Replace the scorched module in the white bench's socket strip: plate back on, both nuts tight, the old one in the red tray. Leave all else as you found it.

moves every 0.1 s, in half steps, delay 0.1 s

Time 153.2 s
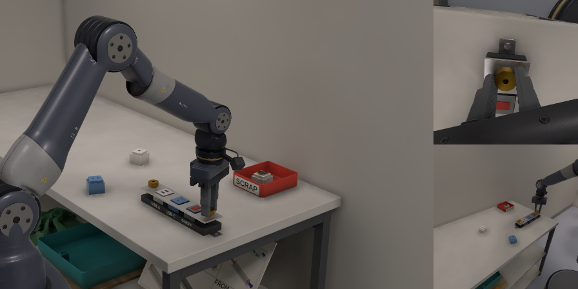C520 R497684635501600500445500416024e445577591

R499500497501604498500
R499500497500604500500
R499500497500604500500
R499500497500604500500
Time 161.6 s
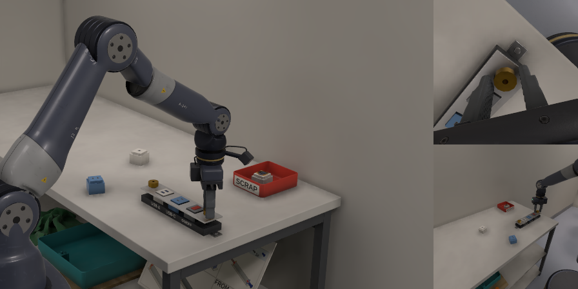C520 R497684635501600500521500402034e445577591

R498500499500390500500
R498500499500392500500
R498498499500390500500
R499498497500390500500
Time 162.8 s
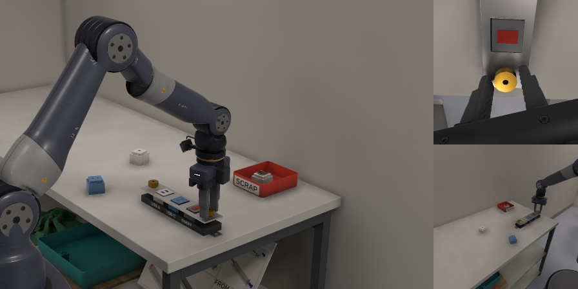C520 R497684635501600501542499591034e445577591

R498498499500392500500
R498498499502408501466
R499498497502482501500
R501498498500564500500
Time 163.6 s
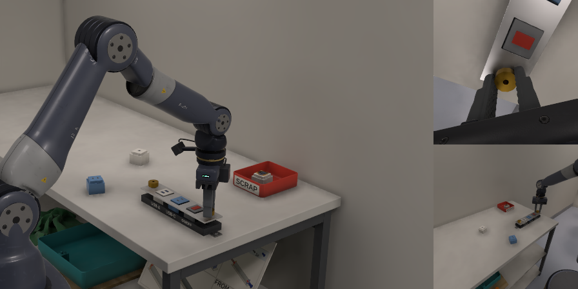C520 R497684635501600501528499596024e445577591

R499498497500612500500
R499498497500610500500
R499498497500610500500
R499498497500610500500
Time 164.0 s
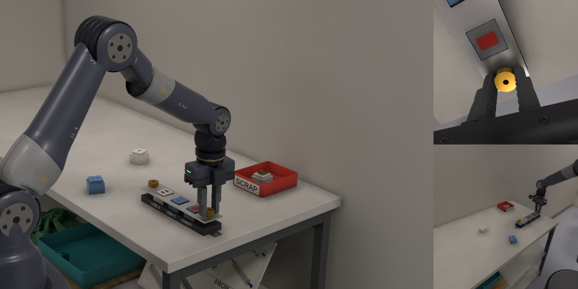C520 R497684635501600501590498544024e445577591

R499498497500612500500
R499498497500610500500
R499498497500608500500
R499498497500612500500
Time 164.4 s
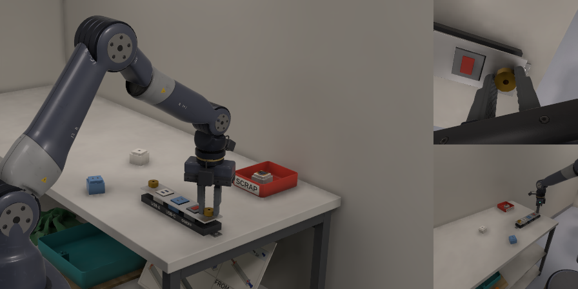C520 R497684635501600501593499464024e445577591

R499498497500612500500
R499498497500612500500
R499498497500608500500
R499498497500610500500
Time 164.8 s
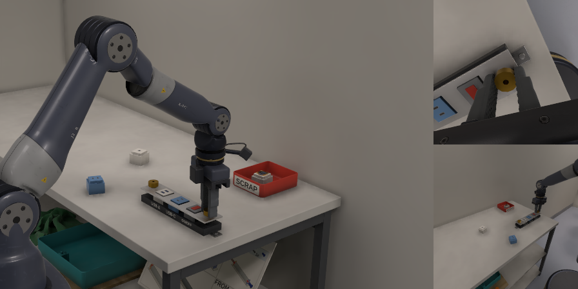C520 R497684635502600500536500407024e445577591

R499498497500612500500
R499498497500610500500
R499498497500610500500
R498498499500610500500
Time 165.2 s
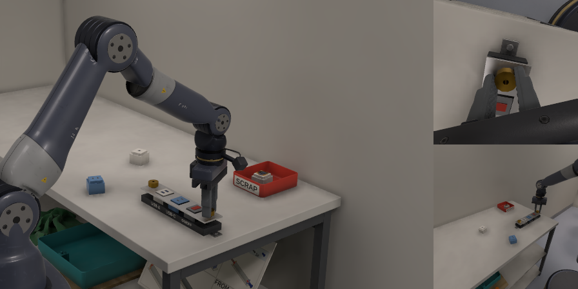C520 R497684635501600500455501411024e445577591

R498498499500610500500
R498498499500610500500
R498498499500610500500
R498498499500610500500
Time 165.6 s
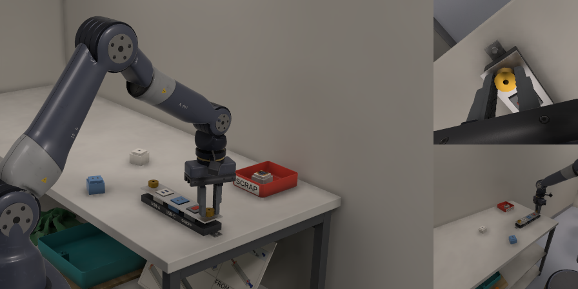C520 R497684635501600500404501473024e445577591

R498498499500608500500
R498498499500604500500
R499498497501566498500
R499498497501524498500
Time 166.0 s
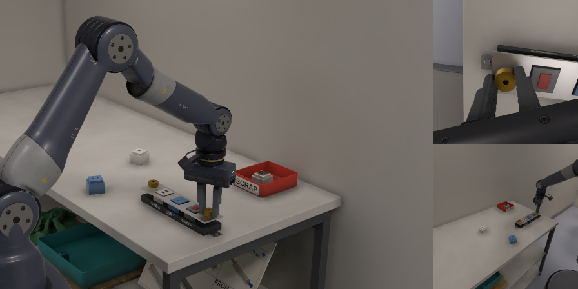C520 R497684635500600500410500543024e445577591

R499498497500504500500
hold
hold
R498498499500454500510
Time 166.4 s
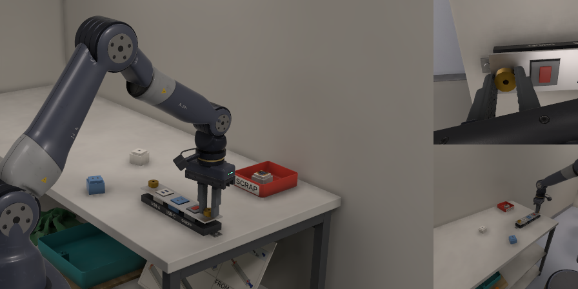C520 R497684635501600501420500560024e445577591

R498498499500408500500
R499498497500390500500
R501500498500390500500
R501500498500392500500
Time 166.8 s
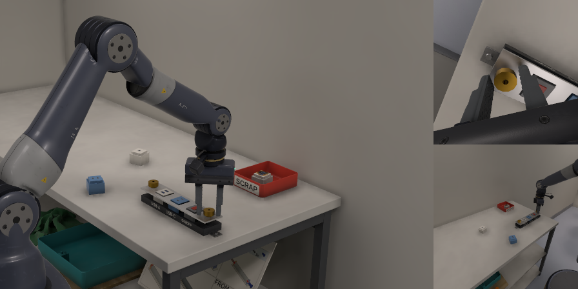C520 R497684635501600500400501499034e445577591

R498498499500390500500
R498498499500390500500
R499498497500388500500
R499498497500390500500
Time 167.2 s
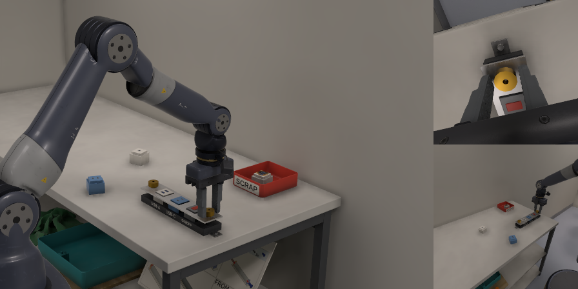C520 R497684635501600500433501425034e445577591

R499498497500390500500
R498500499500388500500
R500500500500390500500
R501498498500392500500
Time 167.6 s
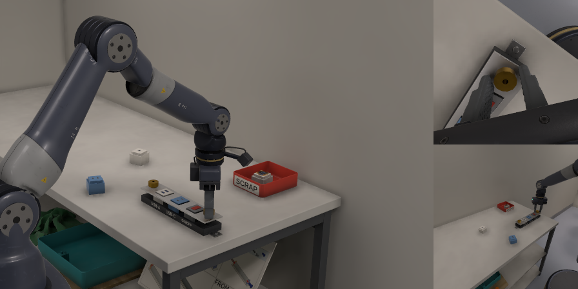C520 R497684635501600500501500400034e445577591

R499498497500390500500
R499498497500388500500
R498498499500388500500
R498498499500390500500
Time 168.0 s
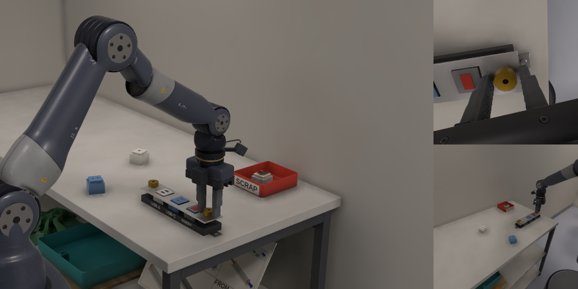C520 R497684635502600500574499433034e445577591

R499498497500392500500
R501500498500390500500
R501500498500390500500
R498498499500390500500
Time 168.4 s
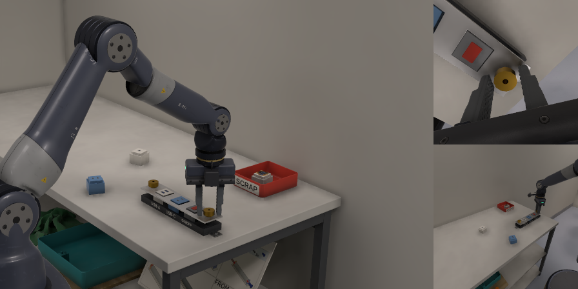C520 R497685635501600501598498520034e445577591

R498498499500390500500
R498498499500390500500
R499498497500388500500
R499498497500392500500
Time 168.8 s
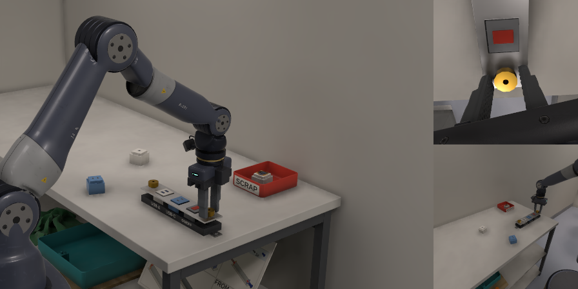C520 R497684635501600501559499580034e445577591

R499500497500392500500
R498500499500390500500
R498498499500404500466
R500498500500482500500
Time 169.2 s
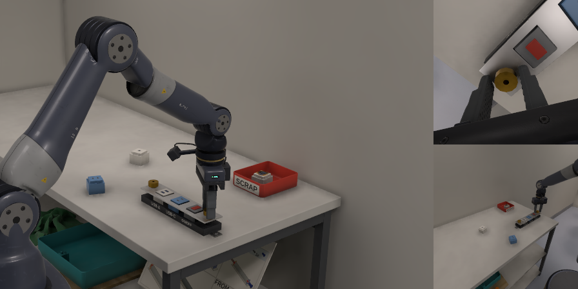C520 R497685635501600500472500596034e445577591

R501498498500566500500
R499498497501604498500
R499498497501612498500
R499498497500610500500
